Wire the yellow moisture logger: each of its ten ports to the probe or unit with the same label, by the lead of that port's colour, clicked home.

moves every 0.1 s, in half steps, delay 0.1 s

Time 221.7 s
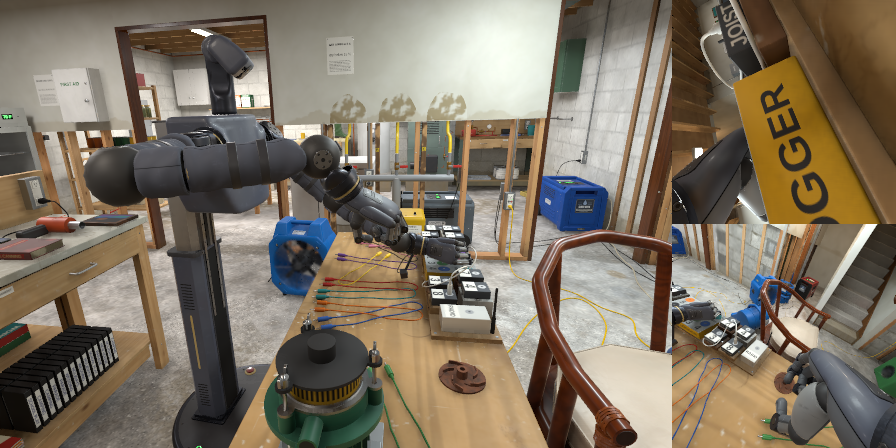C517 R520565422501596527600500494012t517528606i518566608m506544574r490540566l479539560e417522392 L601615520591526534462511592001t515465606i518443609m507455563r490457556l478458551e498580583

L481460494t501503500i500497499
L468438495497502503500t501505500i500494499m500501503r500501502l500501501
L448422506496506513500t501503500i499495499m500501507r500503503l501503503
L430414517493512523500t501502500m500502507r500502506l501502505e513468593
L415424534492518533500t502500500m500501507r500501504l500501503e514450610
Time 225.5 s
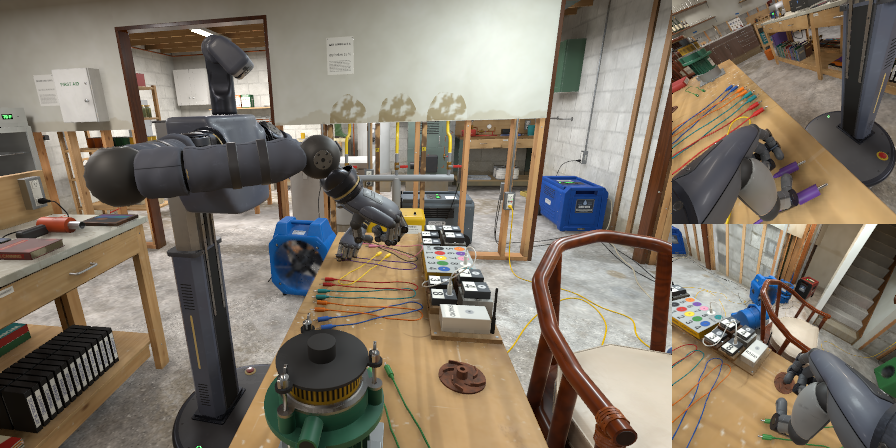C517 R520565422501596527600500494012t517528606i518566608m506544574r490540566l479539560e417522392 L502633563474596511538500592012t518472606i518434608m507456574r490460566l479461560e488557640

L495510490
L497508497
hold
hold
Lt500495500i500505500
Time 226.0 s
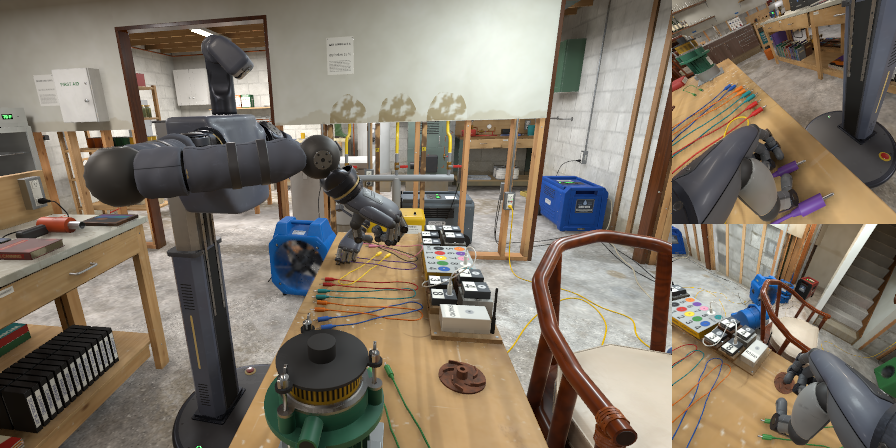C517 R520565422501596527600500494012t517528606i518566608m506544574r490540566l479539560e417522392 L501634561475596511538500592012t518472606i518434607m507456574r490460566l479461560e489558639

hold
hold
Li501505500
hold
Lt499498501i500504501
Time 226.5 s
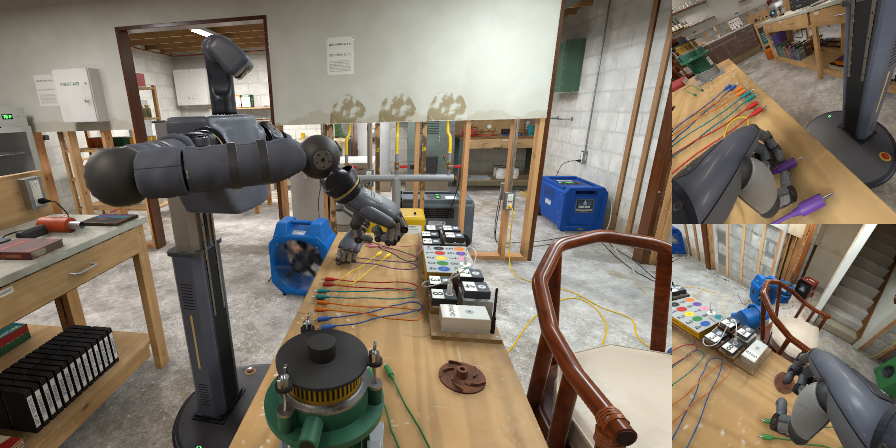C517 R520565422501596527600500494012t517528606i518566608m506544574r490540566l479539560e417522392 L501634561475596510538500592005t518467606i518439607m507456574r490460566l479461560e488558639

Lt500497501
Lt500497498i501504498m500500499r500500499l500500499
Lt501491495i502509494m500500497r500500497l500500497
Lt501487492i503514491l501500497
Lt501489495i502511494m500500497r500500497
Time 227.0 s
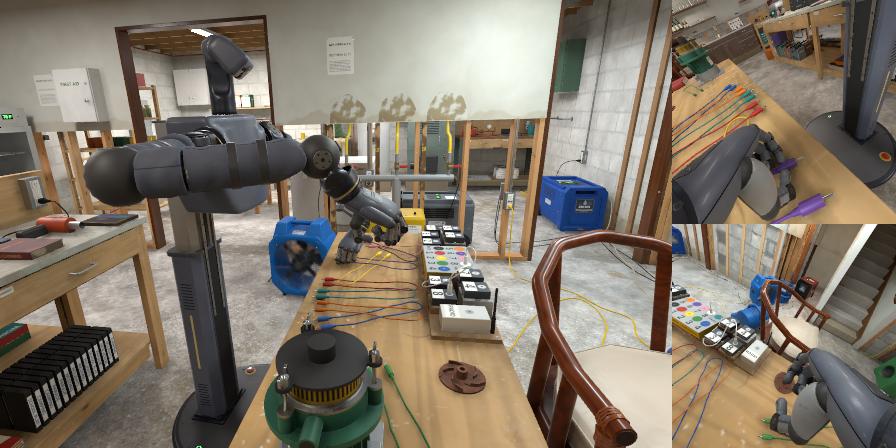C517 R520565422501596527600500494012t517528606i518566608m506544574r490540566l479539560e417522392 L501634561475596510538500592000t518465605i519443607m507456573r490460564l478461558e488558639

Lt501493497i501508497m500500497r500500497l501499497
Lt501495498i501505498m500500497
Lt500494497i500506497m500500497r500500497
Lt501492496i501508496m500500497r500500497l500500498
L500496500t501494497i501506497m500500497l500500498
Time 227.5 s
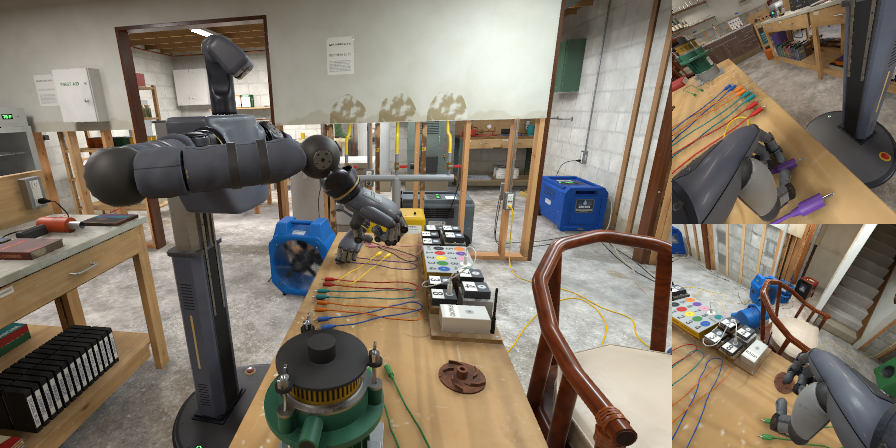C517 R520565422501596527600500494012t517528606i518566608m506544574r490540566l479539560e417522392 L501634561475596510538500592000t518465605i519444607m507456568r490460560l479460554e488558639

L500488500t501493497i501507497m500500497r500499497l500500498
L504462501500498500500t501494497i501506497m500500497l500499498
L508426500498496499500
L521396500494490498500m500499498r499499499
L535376502488482497500l500499499
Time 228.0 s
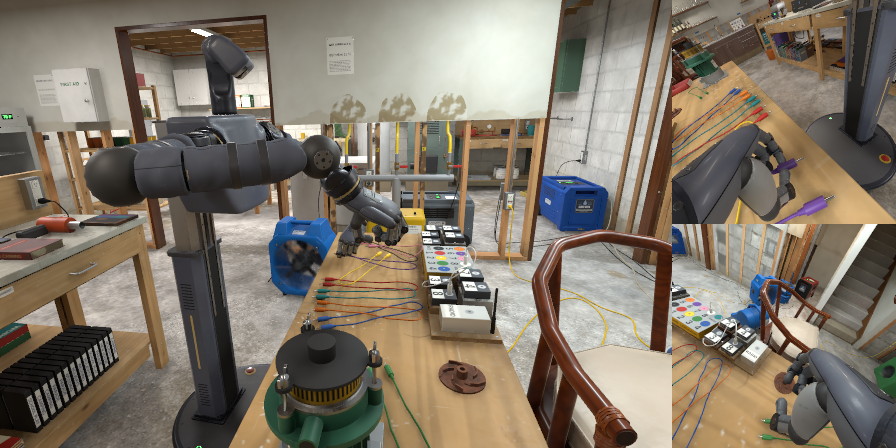C517 R520565422501596527600500494012t517528606i518566608m506544574r490540566l479539560e417522392 L502625561475596510537501593000t518465606i519443607m507456564r491459557l479459551e488554642

L545366503485472496500t501493497i502508496r499499499e480438540
L551366504481466493500t501491496i502509495r500498499
L553366505479464492500t501490495i502510494
L553366505478462489500t501488494i501511493
L551366504479462488500t502487493i502513492
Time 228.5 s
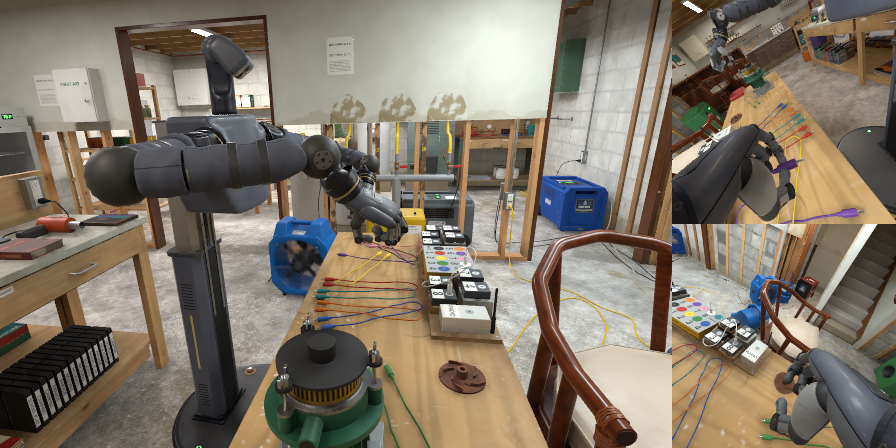C517 R520565422501596527600500494012t517528606i518566608m506544574r490540566l479539560e417522392 L515589562481598489512513598001t518465606i519444607m507455563r490457556l478458550e482539652

L549366504479464488500t502486492
L542366506479464488500t503485492i498513492
L531364509479464486500
L518360511482466484500
L511358513482468482500
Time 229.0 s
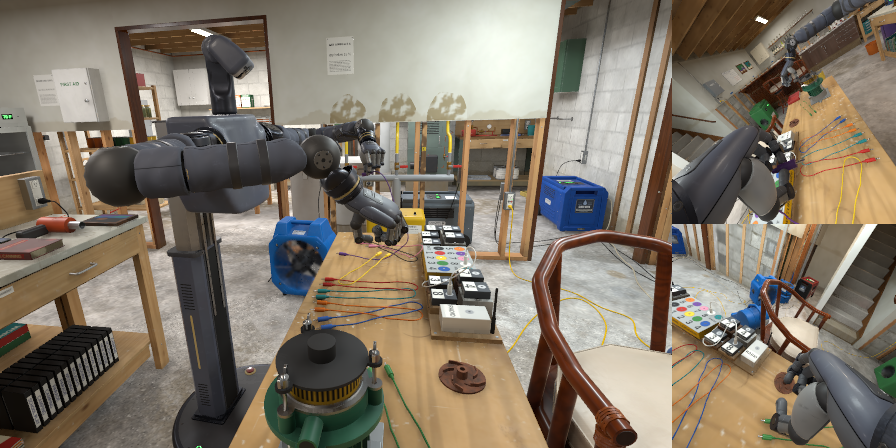C517 R520565422501596527600500494012t517528606i518566608m506544574r490540566l479539560e417522392 L528547563504594465478535591000t517465606i520444607m507455563r490457556l478458550e470526660

L506360514483468480500
L504360514483468480500
L504360514483468480500
L504360514485470479500e515488492
L505360512488470478500e534484483
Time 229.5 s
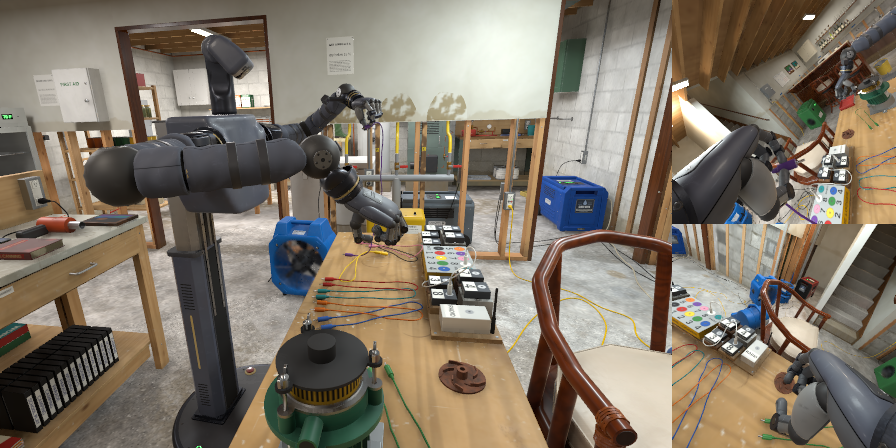C517 R520565422501596527600500494012t517528606i518566608m506544574r490540566l479539560e417522392 L530511566530585457462552576000t517465606i520444607m507455563r490457556l478458550e467522661

L505360510488470478500e550482477
L505374512489474480500t504485492i501514492e551476473
L502396515491478481500
L494444527494482486500
L485508544498490491500
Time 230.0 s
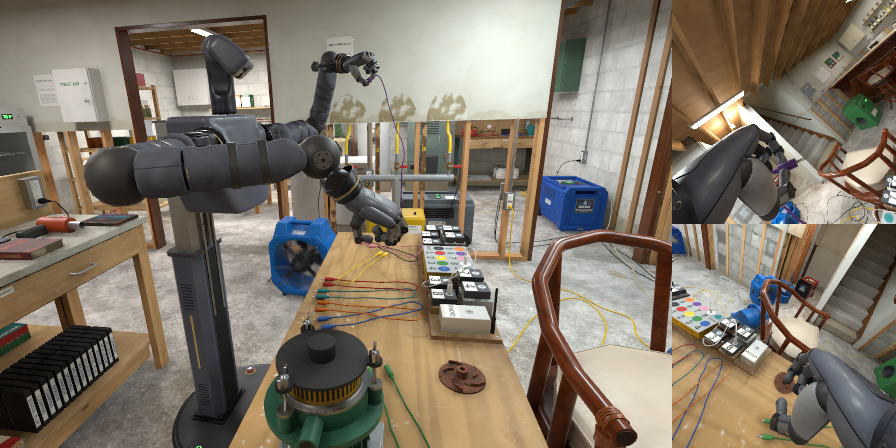C517 R520565422501596527600500494012t517528606i518566608m506544574r490540566l479539560e417522392 L532475570557571460457568559000t518465606i520444608m507455563r490457556l478458550e478516656

L476560560504496493500
L467594570510500495500
L478612556518500495500t502489494i501510494e335508538
L502620528527500491500t502488494i502511494
L536620492532500490500t502486493i503512493
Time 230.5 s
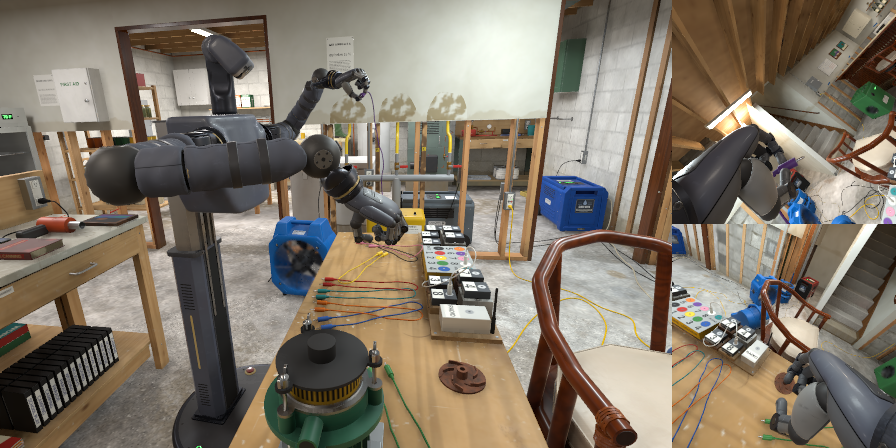C517 R520564422501596527600500494012t517528606i518566608m506544574r490540566l479539560e417522392 L527492585564570468459567562000t519465606i519444608m507455563r490457556l478458550e445520666

L566614459536498492500t501487493i502511493
L577608441536496490500t501486493i503512493
L578604437535496487500t501485492i502514491
L574600438533494487500i500515490
L575598436534492485500i503514491
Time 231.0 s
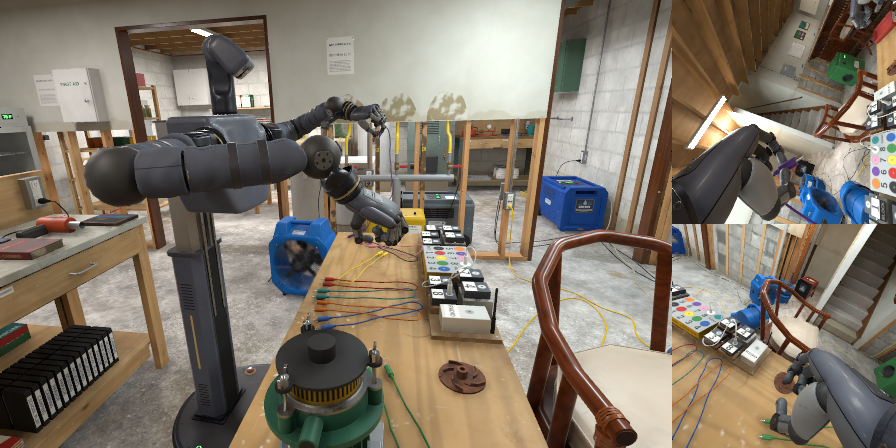C517 R520565422501596527600500494012t517528606i518566608m506544574r490540566l479539560e417522392 L546526575572569494464545582000t519465606i519444608m507455563r490457556l478458550e464523662

L577600437534490485500
L578602437534490485500e612560430
L578602437532488482500e600564421
L578602437530488482500
L584598439530488482500
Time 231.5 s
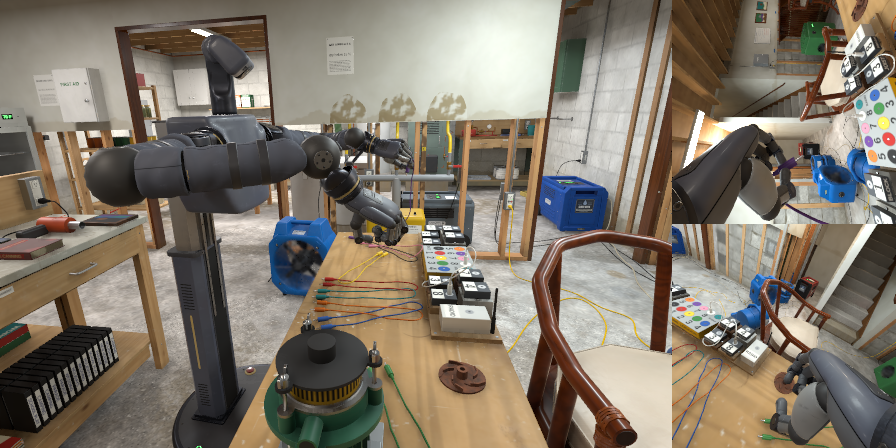C517 R520565422501596527600500494012t517528606i518566608m506544574r490540566l479539560e417522392 L565551560580557519462525589000t519465606i519444608m507455563r490457556l478458550e489536648

L594588442530486482500
L607576446528484481500e561552391
L618564451526484481500e554538386
L612568459521486483500e539534393
L588590469517490486500
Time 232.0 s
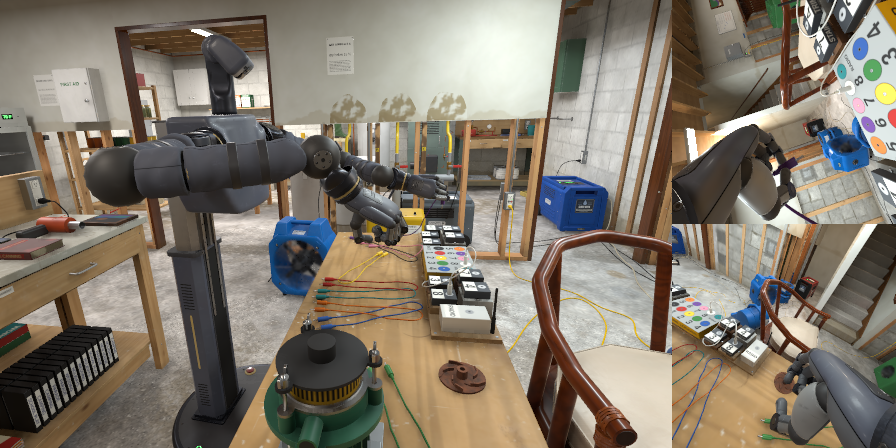C517 R520565422501596527600500494012t517528606i518566608m506544574r490540566l479539560e417522392 L592574546584535542453507588000t519465606i519444608m507455563r490457556l478458550e507552619

L555604483509494490500
L523600494
L506576502501498498500
L501544502t502487493i503513492
L500520500t501492496i502508495
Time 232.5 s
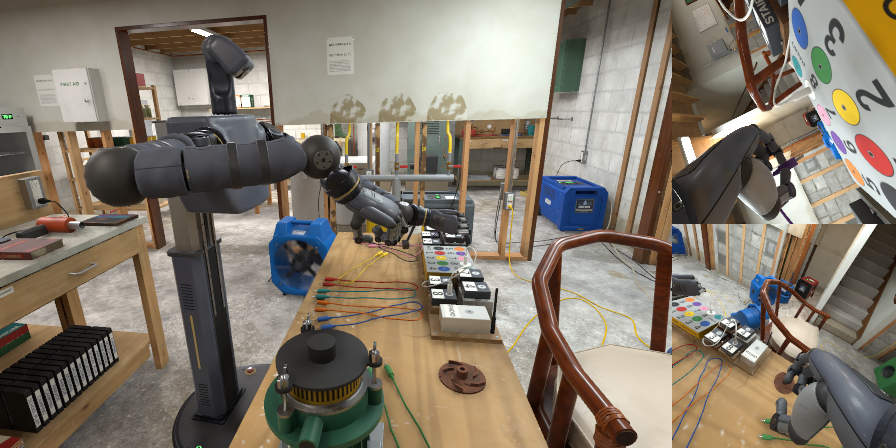C517 R520565422501596527600500494012t517528606i518566608m506544574r490540566l479539560e417522392 L605599542583525549449502586000t519465606i519444608m507455563r490457556l478458550e508564601

L500506500t500494497i501507496
hold
hold
hold
hold
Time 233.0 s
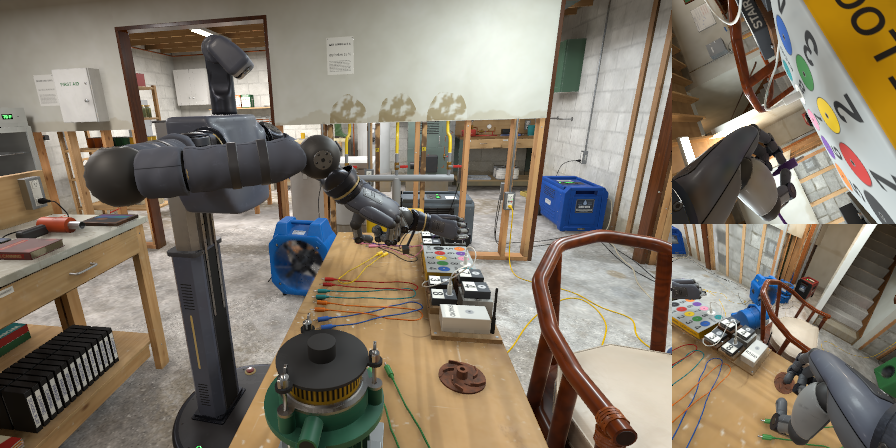C517 R520565422501596527600500494012t517528606i518566608m506544574r490540566l479539560e417522392 L605602542583525549448503586001t519465606i519444608m507455563r490457556l478458550e507565600

hold
L499498502
hold
hold
hold
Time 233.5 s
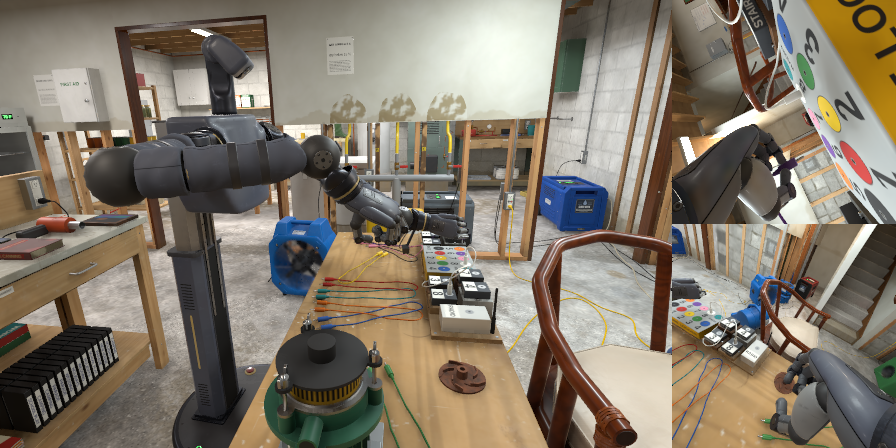C517 R520565422501596527600500494012t517528606i518566608m506544574r490540566l479539560e417522392 L605601542583525549448503586001t519465606i519444608m507455563r490457556l478458550e507565601

L500508500
L500516500502502501500
L501530498504502501500
L501538498506502502500e498508485
L499534498e499504487
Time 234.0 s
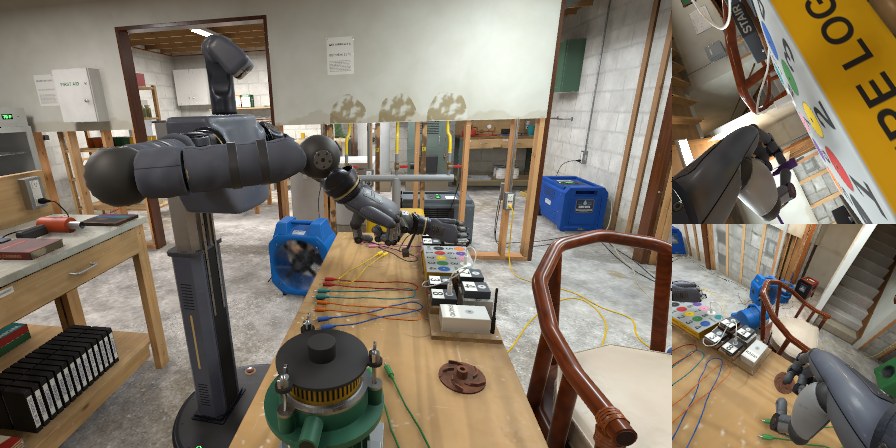C517 R520565422501596527600500494012t517528606i518566608m506544574r490540566l479539560e417522392 L605606542584525549449501586001t519465606i519444608m507455563r490457556l478458550e507567599

L498520499502500499500
L499514502502500501500
L500510500
L500510500
L500510500
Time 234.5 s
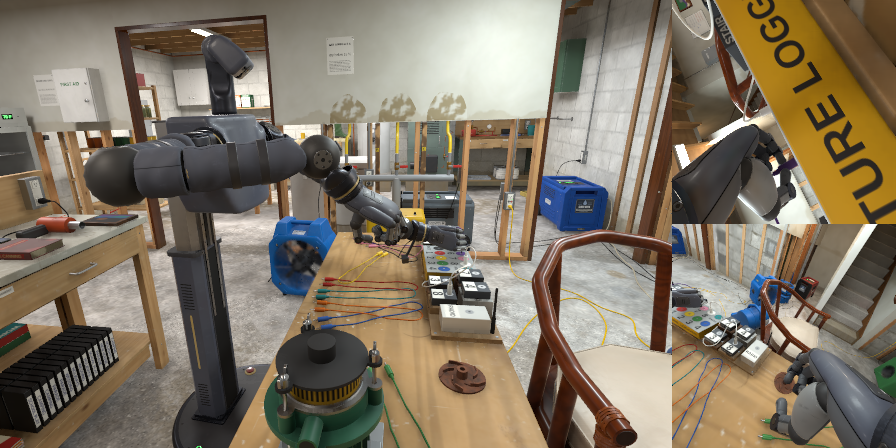C517 R520565422501596527600500494012t517528606i518566608m506544574r490540566l479539560e417522392 L605612541584524549450499586001t518465606i519444608m507455563r490457556l478458550e506568597

hold
Lt501492497i502508495
L499504502t501491496i502509494
Lt501489495i502511493
Lt502485493i503514491l500500501
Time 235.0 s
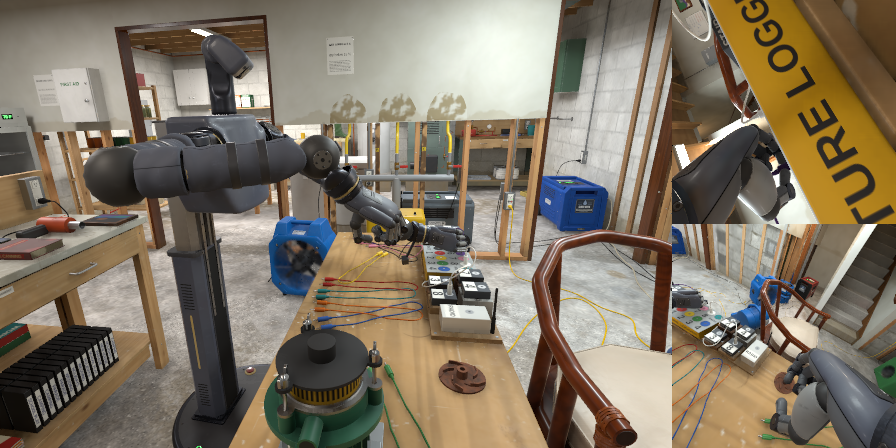C517 R520565422501596527600500494012t517528606i518566608m506544574r490540566l479539560e417522392 L605612541584524549450499586001t518465606i519444608m507455563r490457556l478458550e506568596

L499508502t503478487i504521484m500500501r500500501
L496512505t504475483i503525479
L496516505t505474482i506525479
L496518505m500500499r500500499
L496524505
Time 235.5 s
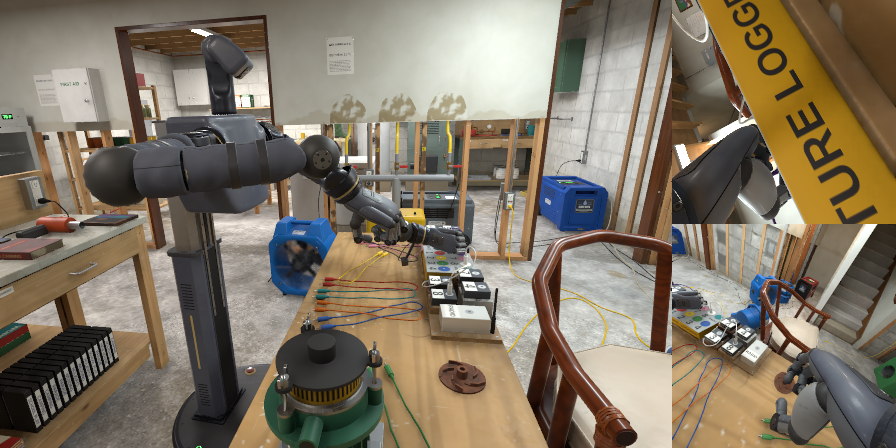C517 R520565422501596527600500494012t517528606i518566608m506544574r490540566l479539560e417522392 L605613542584524549450499586000t518464606i519444608m507455564r490457557l478458551e506569596

L496530505
L496530505
L498524506
hold
hold
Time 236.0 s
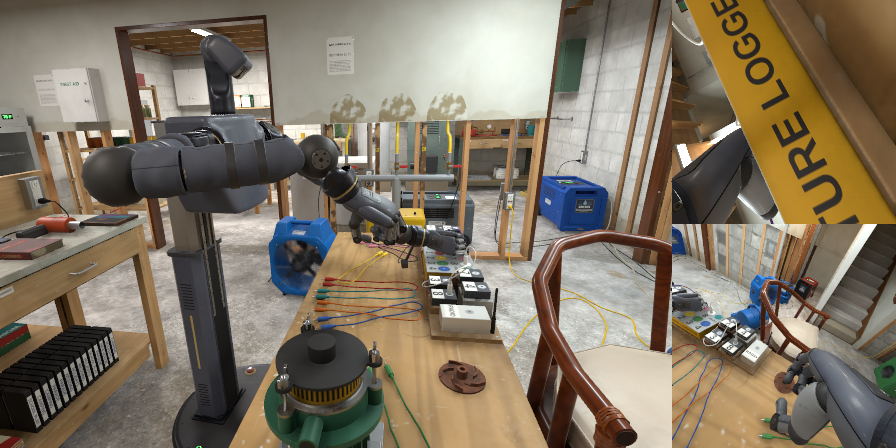C517 R519565422502596527600500494012t517528606i518566608m506544574r490540566l479539560e417522392 L605615542584523549450500586000t517463606i518443608m507455563r490457556l478458551e505570595

L499514504
L501504502
L501502502
hold
hold
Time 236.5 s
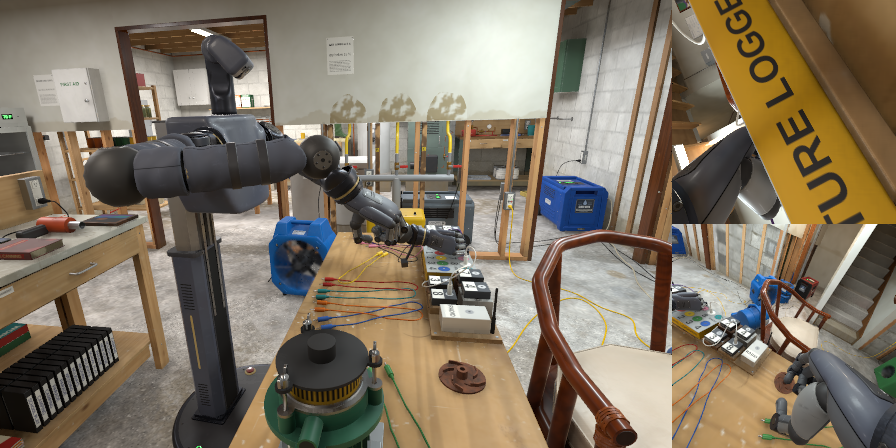C517 R520565422501596527600500494012t517528606i518566608m506544574r490540566l479539560e417522392 L605615542584524549450499586000t518463606i518444608m507455563r490457556l478458551e505570596

L499502502t503480487i505520486
L499498502t501493496i502508496
L496494499t500501500i500499500
L492486498t500502500i500498500
L481464493t499504500i499497499
L472440490498500501500t499505500i499497499
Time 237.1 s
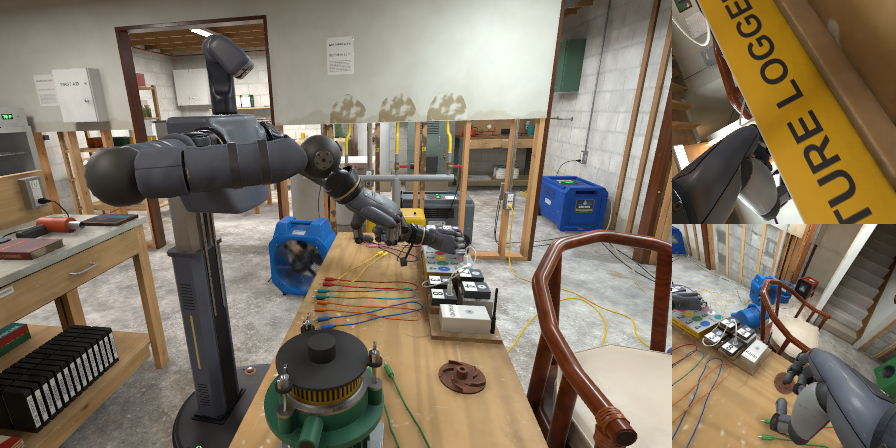C517 R520565422501596527600500494012t517528606i518566608m506544574r490540566l479539560e417522392 L604613541584524549450499586002t518465606i519442609m507455563r490457556l478458551e505569597

L457422498493500510500i499495499m500501505r500502503l501502502e509464555
L443412511488500521500t500502500m500501506r500503504l500501502e508450573
L432408532482502534500i500498500m500500506r500501505l501502505e499440589
L425406551475502545500m499500506r500501503l500500504e490432599
L423404563473500550500m499500505r500500502l500501503e483422601
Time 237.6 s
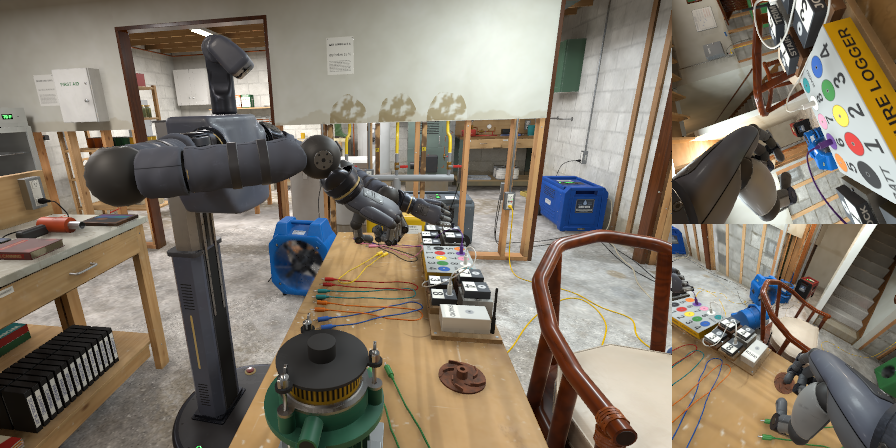C517 R520565422501596527600500494012t517528606i518566608m506544574r490540566l479539560e417522392 L589590544577546544451499587008t517469606i518437608m507456569r490459560l478460555e506559614

L426404570472500552500m500501504r500500502l500500502e474418597
L431408574472502552500m500500502r500500502
L435418579472502554500r500500502l501500502
L442440585470500554500m500500501r500500502
L449460589470500554500r500500502
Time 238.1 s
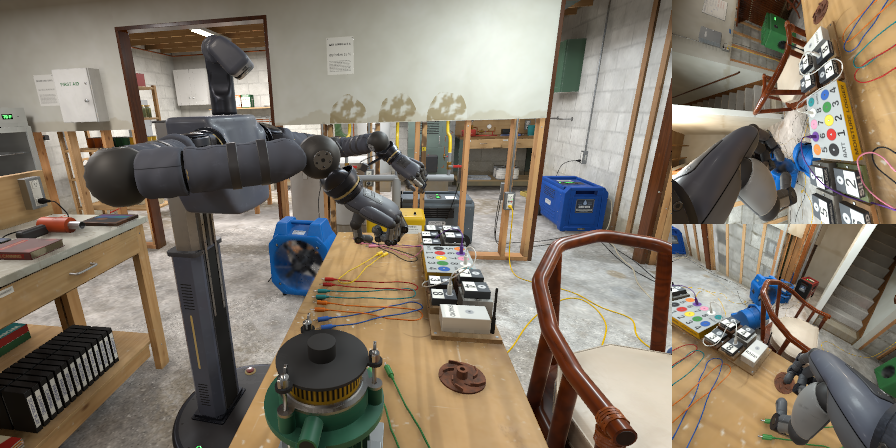C517 R520565422501596527600500494012t517528606i518566608m506544574r490540566l479539560e417522392 L568568564546585525453499588008t517469606i518437608m506456574r490459564l478461558e497538639

L458480594472500554500r500500502l500500501
L465492598472500554500
L473498600472500554500
L479498600472502552500
L485498587477502543500
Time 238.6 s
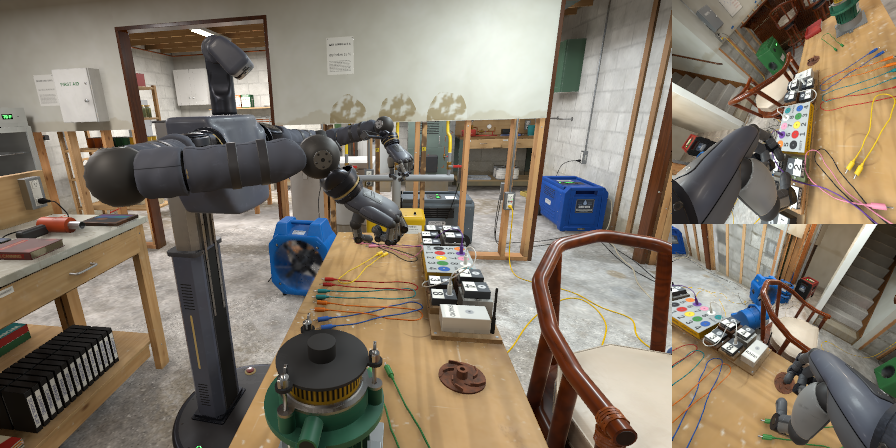C517 R520565422501596527600500494012t517528606i518566608m506544574r490540566l479539560e417522392 L555565589498600499454500589008t517469606i518437608m506457574r490459566l478461559e483531653

L493500569482500534500
L496502543489500522500
L499502518497500512500
L500500506
hold
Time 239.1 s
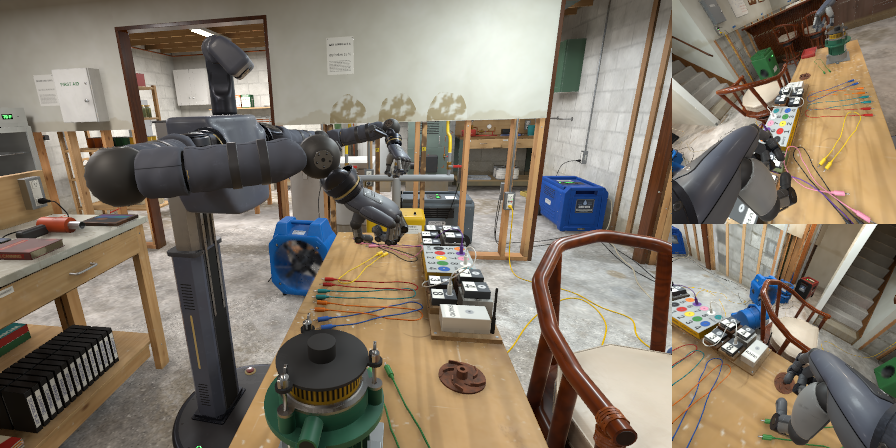C517 R520565422501596527600500494012t517528606i518566608m506544574r490540566l479539560e417522392 L552565602476596487455500589008t517469606i518437608m506457574r490459566l478461559e482532653

hold
hold
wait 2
L499502498
hold
hold
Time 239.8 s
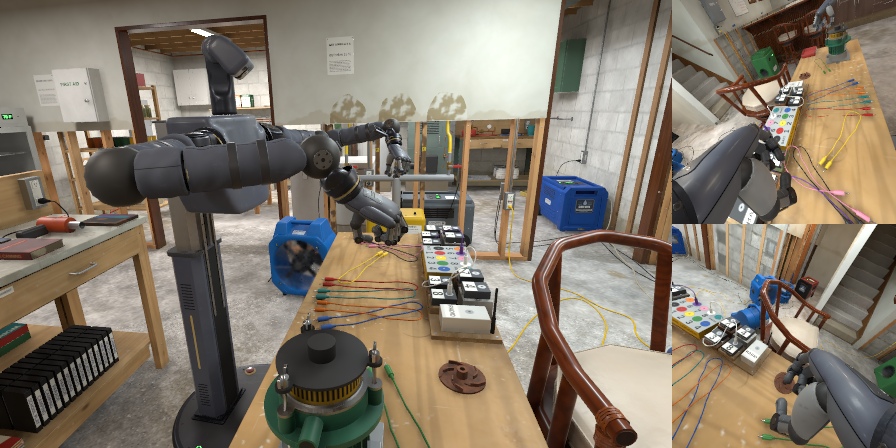C517 R520565422501596527600500494012t517528606i518566608m506544574r490540566l479539560e417522392 L552565601476596488455500589008t517469606i518437608m506457574r490459566l478461559e482532653

hold
B500500502
B500500510
B500500522
R501500502 L499500504 B500500534
B500500544
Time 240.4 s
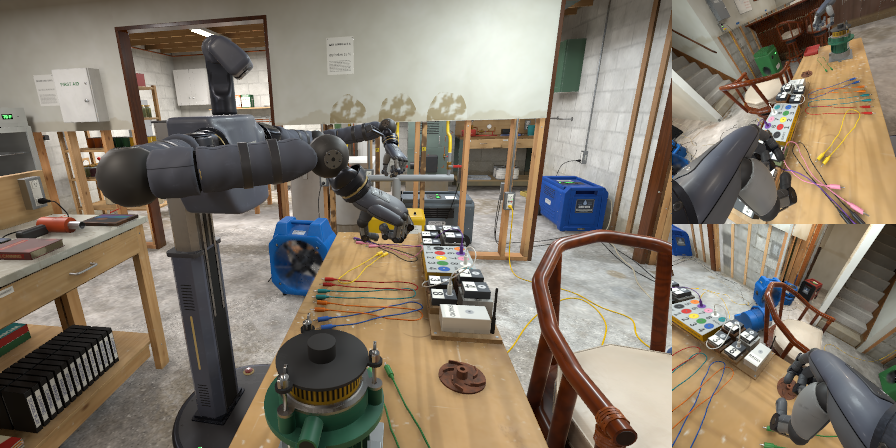C517 R525565426500596527600500499012t517528606i518566608m506544574r490540566l479539560e421522392 L549565608476596487451500587008t517469606i518437608m506457574r490459566l478461559e478532656

R501498504 B500500553
L499500502 B500500561
R499500502 B500500567
L498500501 B500500571
R499500502 B500500574
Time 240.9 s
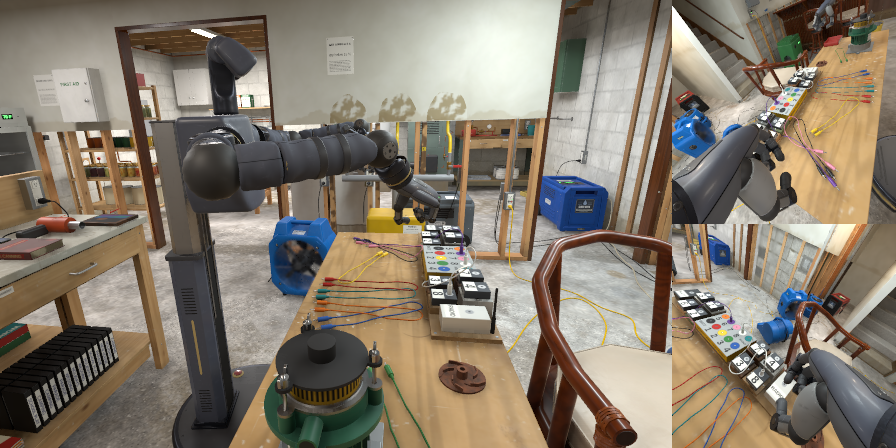C517 R546565456494596527598500521012t517528606i518566608m506544574r490540566l479539560e451522398 L528565638480596482433500574008t517469606i518437608m506457574r490459566l478461559e450532668

B500500577
B501500577
B501500575
B500500571
L500498500 B500500565
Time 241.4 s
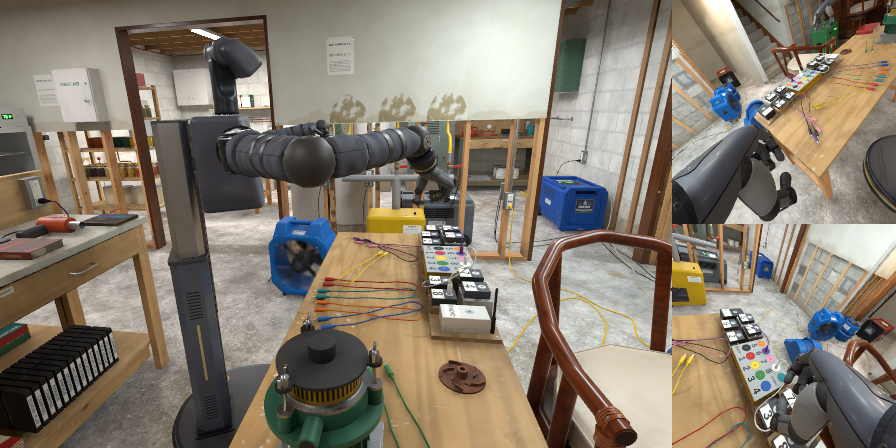C517 R562565500486596524587500549012t517528606i518566608m506544574r490540566l479539560e488522417 L493565669486596477414500551008t517469606i518437608m506457574r490459566l478461559e409532674

B500500558
L501498498 B500500551
B500500542
R501500496 L502500499 B501500531
B501500520
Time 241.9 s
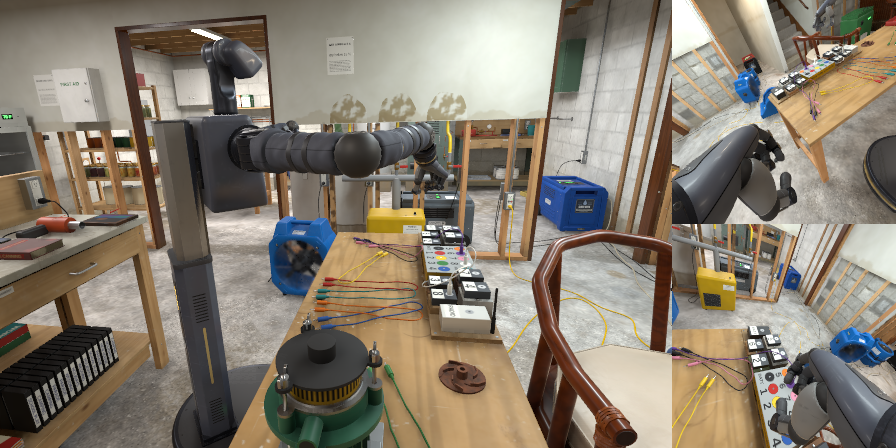C517 R565565531482596520576500565012t517528606i518566608m506544574r490540566l479539560e511522437 L464565683491596474406500533008t517469606i518437608m506457574r490459566l478461559e379532671

L503500497 B500500509
R501500496
hold
hold
hold
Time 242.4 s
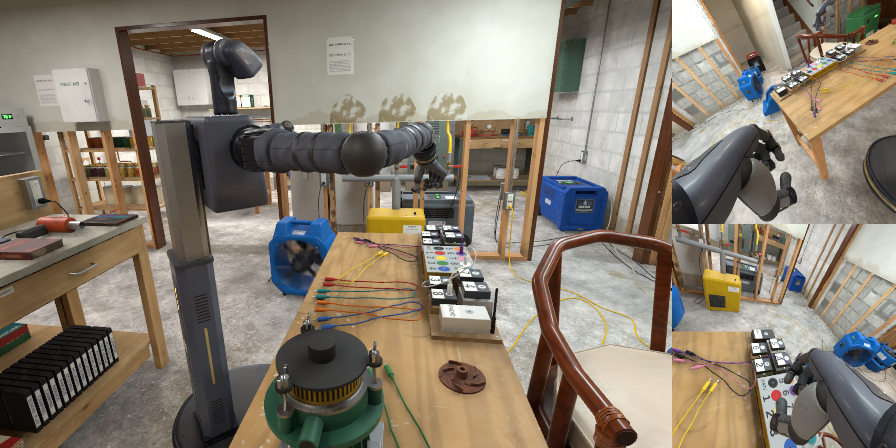C517 R566565535482596520574500567012t517528606i518566608m506544574r490540566l479539560e514522440 L461565684492596474405500531008t517469606i518437608m506457574r490459566l478461559e374532670

hold
R496500505
R489500516
R477500537500498500500
R464504560500496500500
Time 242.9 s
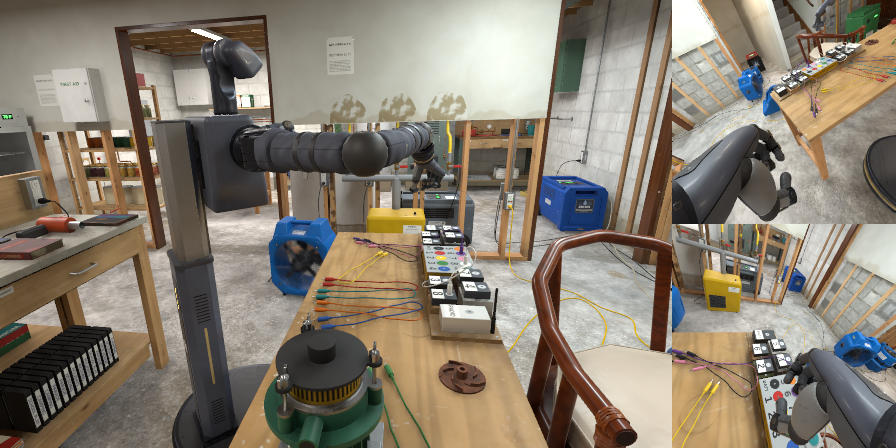C517 R564565537482596520574500567012t517528606i518566608m506544574r490540566l479539560e515522441 L461565684492596474405500531008t517469606i518437608m506457574r490459566l478461559e374532670

R453518582500494500500
R445534597500494500500
R440554599500496500500e541504566
R441570597500496500500
R441580597500494500500
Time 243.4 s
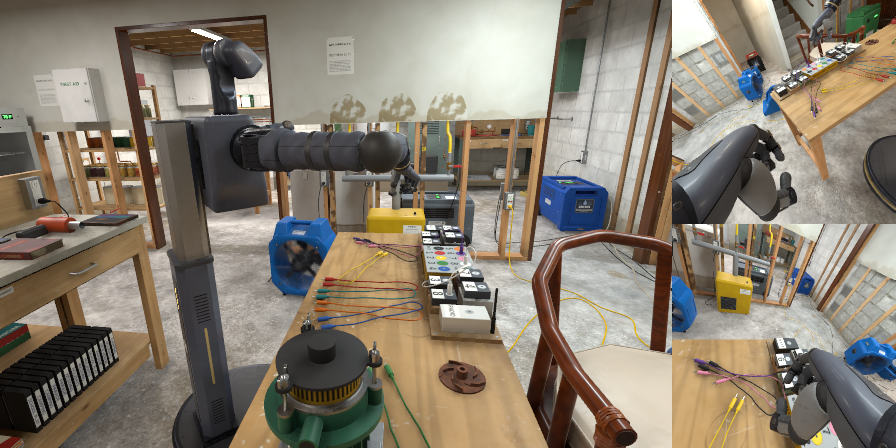C517 R548576564480596519571501571012t517528606i518566608m506544574r490540566l479539560e526524458 L461565684492596474405500531008t517469606i518437608m506457574r490459566l478461559e374532670

R440586599500494500500
R442586600502494499500
R440584599502494499500
R441584597500496500500e513554608
R443584598500496500500e502558609
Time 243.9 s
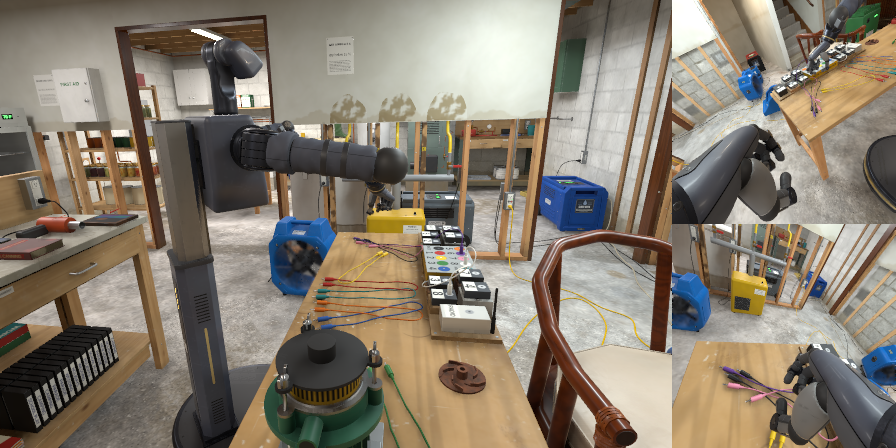C517 R533598589479596518566501575012t517528606i518566608m506544574r490540566l479539560e533535479 L461565684492596474405500531008t517469606i518437608m506457574r490459566l478461559e374532670

R443586598502496499500e490562605
R446584593502496499500
R456572575500496500500
R467558555
R485538531501500498500
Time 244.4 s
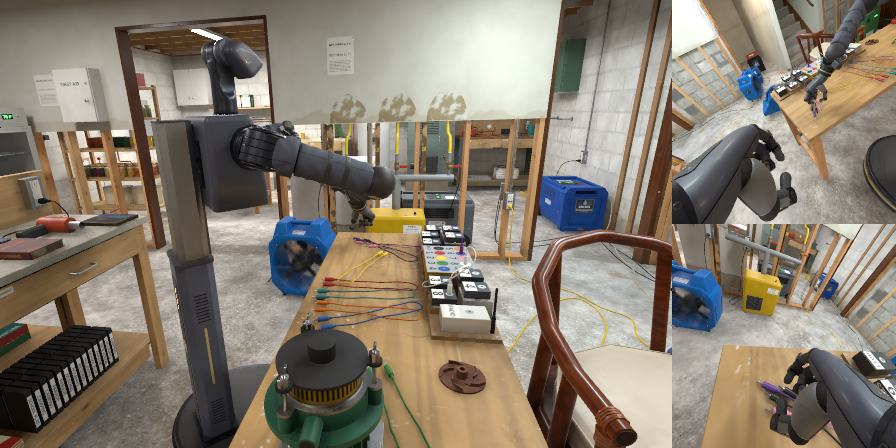C517 R518620613478596517563501578012t517528606i518566608m506544574r490540566l479539560e529550507 L461565684492596474405500531008t517469606i518437608m506457574r490459566l478461559e374532670

R495520511
hold
hold
hold
hold
R505504504497498503500
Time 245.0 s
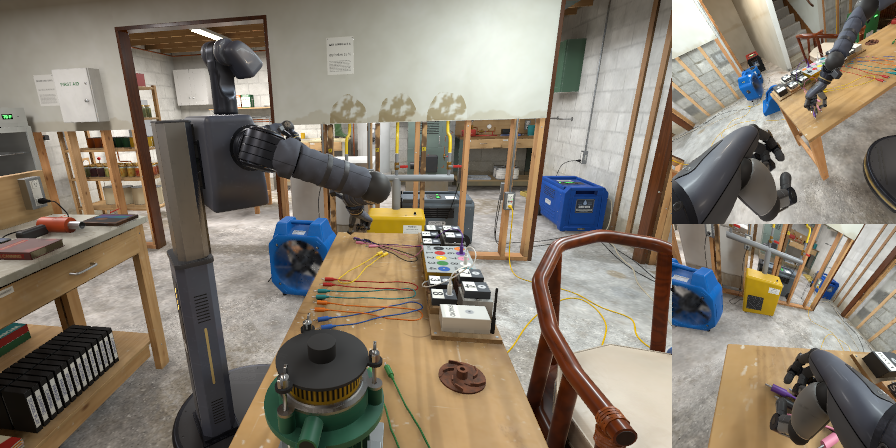C517 R517624616479596517563500577012t517528606i518566608m506544574r490540566l479539560e527555512 L461565684492596474405500531008t517469606i518437608m506457574r490459566l478461559e374532670

R512510510492498506500
R522520517487498511500
R527524522481496515500
R522518519484496512500e491482545
R513512512491498508500e493490531
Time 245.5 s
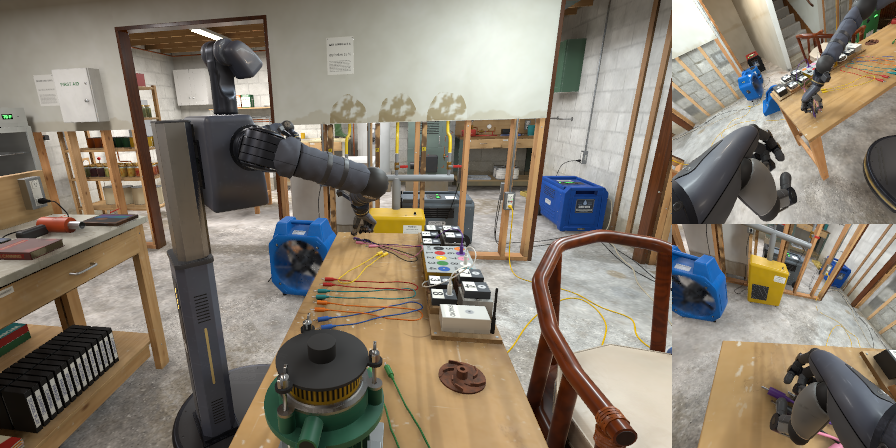C517 R520628619471595507561513578012t517528606i518566608m506544574r490540566l479539560e526552520 L461565684492596474405500531008t517469606i518437608m506457574r490459566l478461559e374532670

R507518504
R502524501
R493520504
R487510511498500499500
R485510515
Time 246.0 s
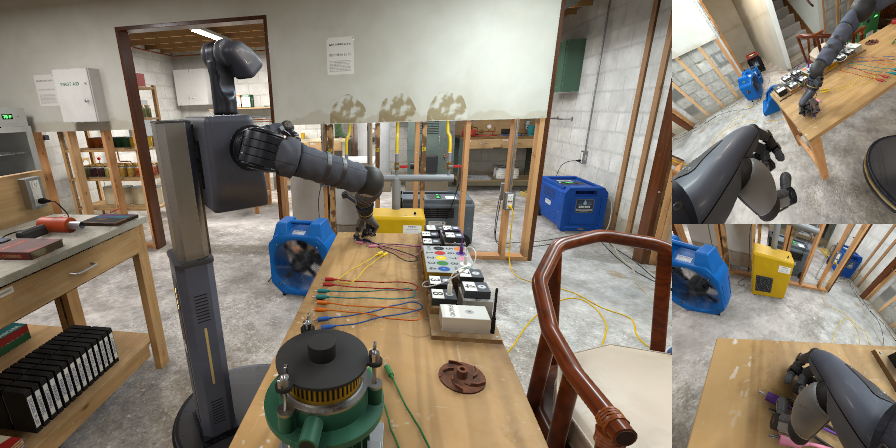C517 R522632621467594503560518578011t518529605i518566608m506544574r490540566l479539560e523552525 L461565684492596474405500531008t517469606i518437608m506457574r490459566l478461559e374532670

R489510516
R494508515t500498503
R500508515
R504508514
R507508512t499498502
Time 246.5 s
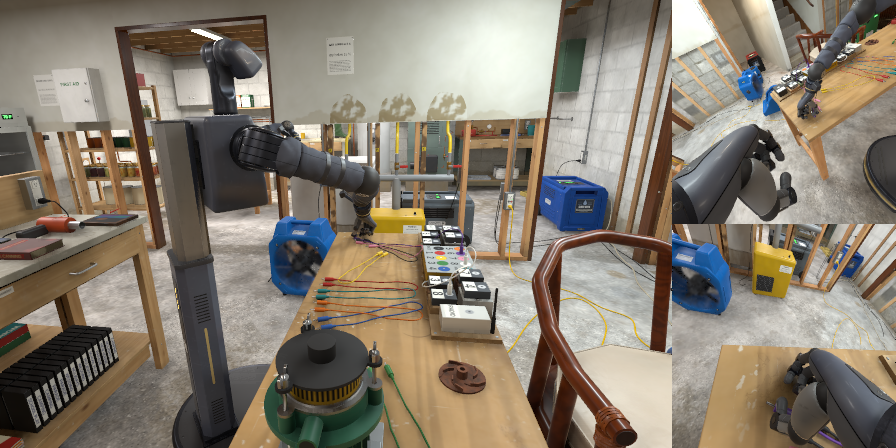C517 R520633625467594502560519578011t518529606i518566608m506544574r490540566l479539560e521553530 L461565684492596474405500531008t517469606i518437608m506457574r490459566l478461559e374532670

R505504506
R499498498i499500500
R496488493
R496476493502500499500
R496470486508500494500t500501499
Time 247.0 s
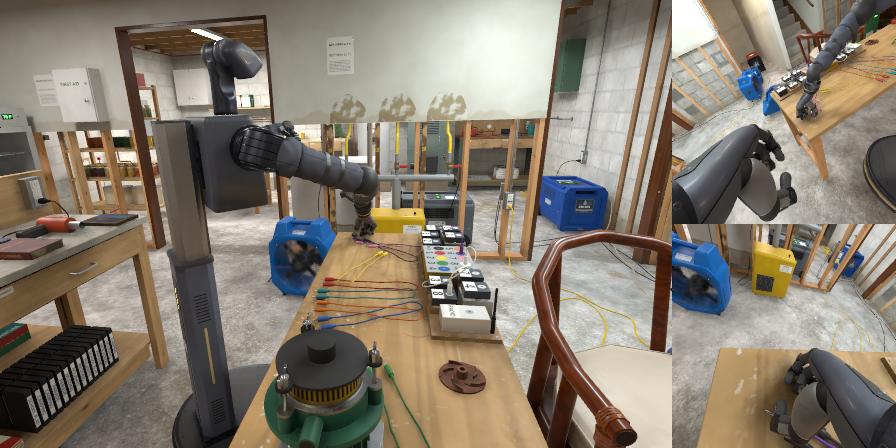C517 R520632626467594502560519578013t517527608i517566608m506544574r490540566l479539560e521553530 L461565684492596474405500531008t517469606i518437608m506457574r490459566l478461559e374532670

R493470479516500488500
R492472477519500485500e523492450
R492474477518500487500e518498453
R496484486512500493500e509504469
Re503502490
